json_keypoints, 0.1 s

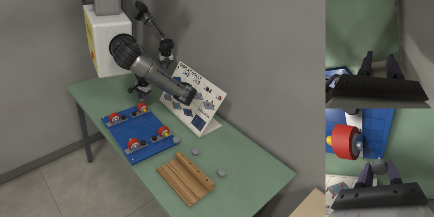R 190 7 82, -1 -1 -100, -53 85 0, 37. L 419 211 149, 0 0 -100, 98 -17 0, 36. Base. Camera -208 -1216 1052, 31 71 -63, 93 -36 6
{"right": {"points": [190.6, 7.9, 201.7, 205.2, -16.9, 81.8, 174.7, 31.3, 81.6]}, "left": {"points": [419.6, 210.5, 268.7, 447.1, 205.7, 148.6, 391.9, 215.4, 148.7]}, "base": [0.0, 0.0, 0.000]}

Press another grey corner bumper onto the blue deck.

{"right": {"points": [190.3, 6.2, 195.1, 195.6, -2.0, 75.1, 184.9, 14.9, 75.1]}, "left": {"points": [419.8, 210.2, 268.7, 447.3, 205.3, 148.7, 392.1, 215.0, 148.7]}}
